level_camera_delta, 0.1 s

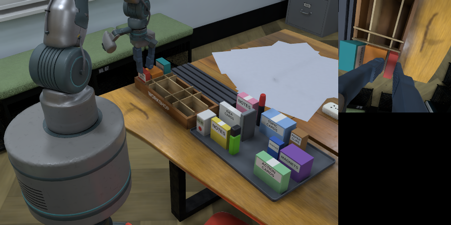R -132 698 1282, -1 100 0, -83 -1 -56, 26. Base. Camera 1556, -2 58 82, 100 3 0

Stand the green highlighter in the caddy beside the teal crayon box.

R506476489500500500500 B500500500
